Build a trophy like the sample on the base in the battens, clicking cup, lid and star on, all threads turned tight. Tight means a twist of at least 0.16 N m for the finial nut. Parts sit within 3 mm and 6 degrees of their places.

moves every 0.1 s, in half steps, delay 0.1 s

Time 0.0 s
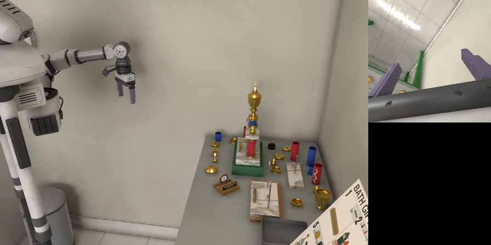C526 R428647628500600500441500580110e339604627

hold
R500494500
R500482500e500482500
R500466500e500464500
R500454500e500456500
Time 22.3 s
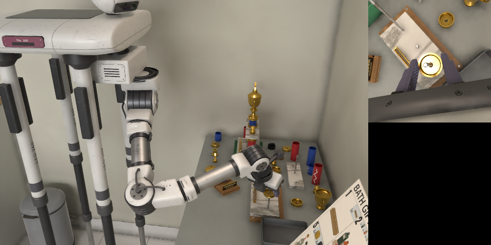C526 R571688501534585541576500435041e464659461

R500550500
R500536500
R500526500
R500514500
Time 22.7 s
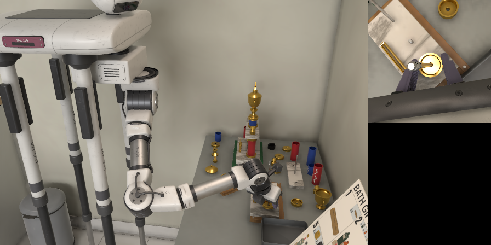C526 R571700501534585540576500435041e462664464

hold
hold
R500500500500500500510
hold
hold
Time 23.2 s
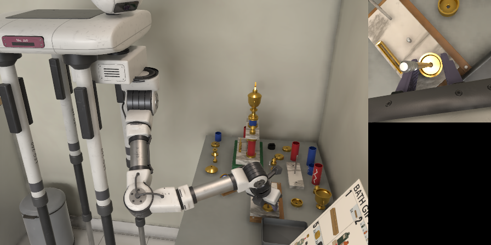C526 R571701501535585540576500435042e461665465

hold
R500490500
R500472500
R500448500500498500500
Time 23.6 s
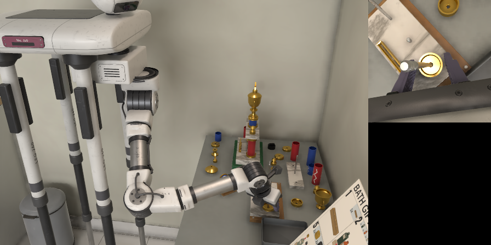C526 R571699501535585540576500435051e462663464

R503426501
R511414506500494500500e532464479
R524410511500488500500
R538430518500480500503
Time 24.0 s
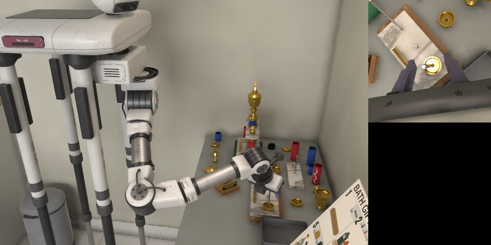C526 R572683501533585541578500438051e469655459

R555464526500472500500
R564504531500468500500
R568534531500466500500
R566552532500466500500
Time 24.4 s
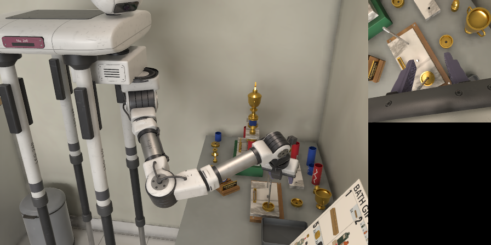C526 R582677506525585547588500453054e482649459

R566560530500466500500
R555564526499470498500
R540568517499480498500
R524562509500488500500
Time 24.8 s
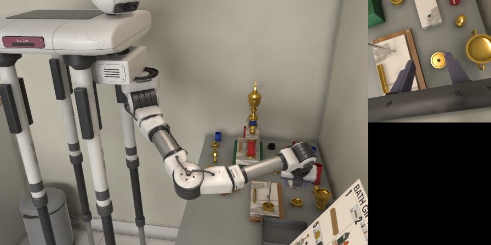C526 R597691514511585552598500479054e503649469

R510544502
R503524501499500498500
R500510500
hold
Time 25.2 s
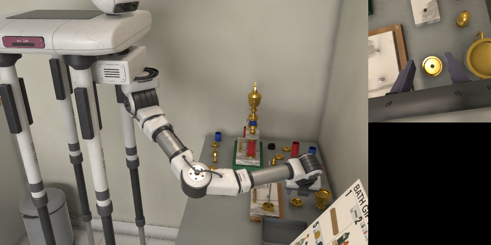C526 R599699514509585552598500482054e504651471

hold
hold
R498520496
R497538493
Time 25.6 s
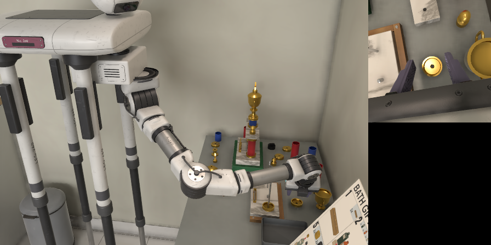C526 R599701514510585552598500482054e504652471

R498538494
R499528498
R500514500
hold
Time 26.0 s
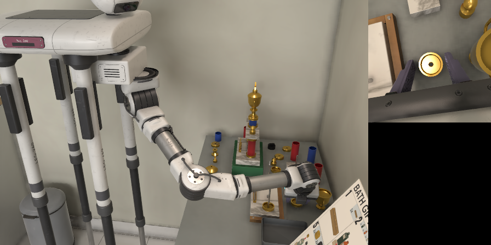C526 R599707513510585552598500482054e503654472

R500500500
R500500500500500500482
hold
hold
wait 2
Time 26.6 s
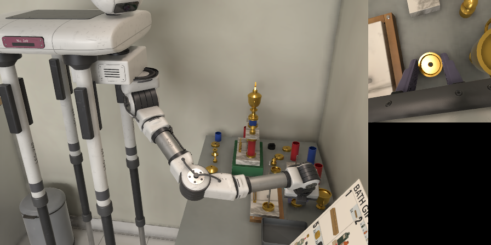C526 R599707513510585552598500482041e503654472

hold
R498488501500498500495
R495466504500496500500
R486444508500490500500
R471428515500478500500e502478488
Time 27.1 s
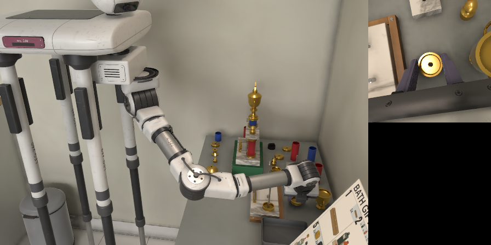C526 R598702514509585552599500484041e503652470

R459418522501470502500
R455412526501466502500
R453408527500464500500
R453406527500464500500
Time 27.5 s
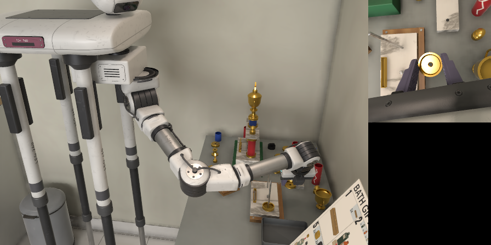C526 R589684519497585553600500507041e504645467

R457414525501466502500
R462428523501470502500
R472456516501478502500
R484490509501488502500
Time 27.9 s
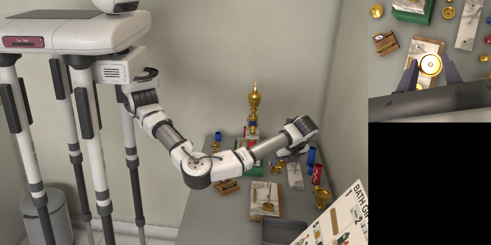C526 R580667524485585550595499530041e506637466

R493508503501494502500
R498506501
hold
hold
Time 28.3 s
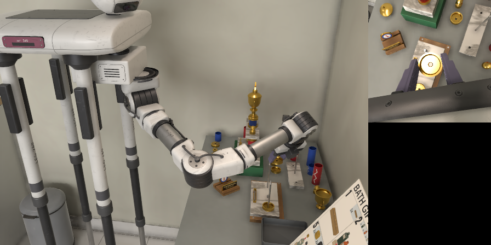C526 R579667525482585550594500534041e506638466

R487502521
R475504537
R478508534
R487514521
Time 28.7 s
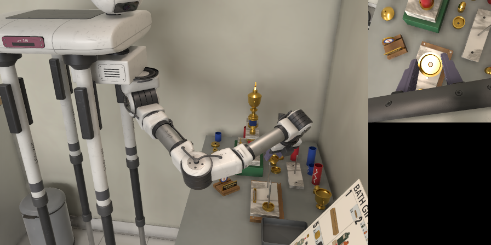C526 R576668530482585550594500534041e505639466

R493518509
R497522503
R500534500
R500548500
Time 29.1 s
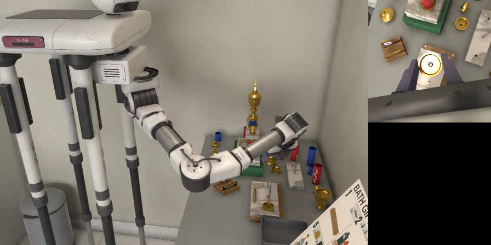C526 R574674532482585550594500534041e504643466

R500562500
R500570500
R502572499
R500572500
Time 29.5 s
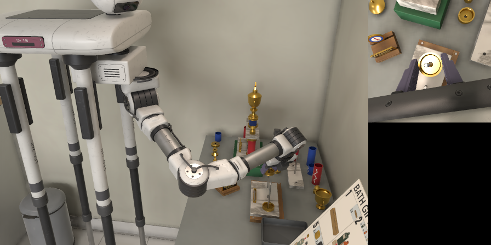C526 R575688532482585550594501534041e502649468

R500562500e490532511
R499548498
R500534500
R500524500
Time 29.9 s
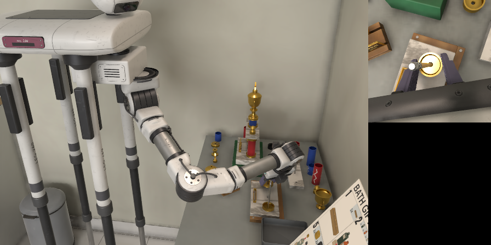C526 R574699532482585550594500534041e500655470

R500514500
hold
hold
R500500500499500498511
hold
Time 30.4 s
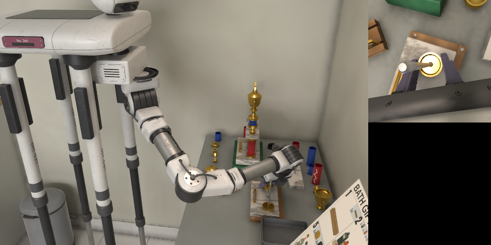C526 R574701532482585550594500534041e500655470

R500500500500500500500
hold
R500498500
R500482500
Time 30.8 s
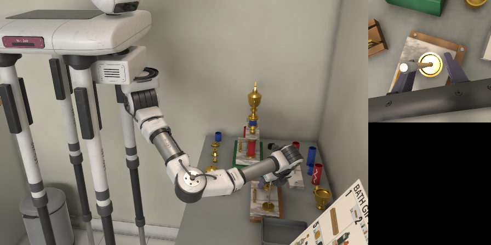C526 R574701532482585550594500534052e500655470

R500466500
R500474500
R500490500
hold
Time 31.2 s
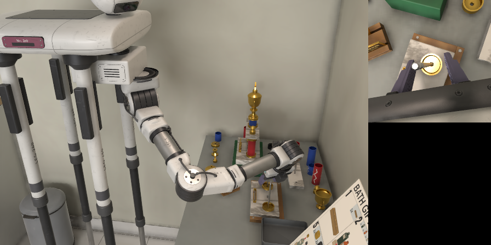C526 R574696531482585550594500534052e501653469

hold
hold
Re502478490
Re506454480
Re508444477
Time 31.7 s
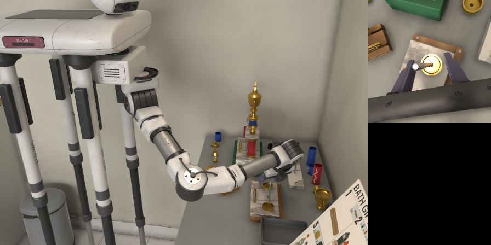C526 R575696532482585550594500534052e501648467

Re508442479
Re510440483
Re510452489
hold
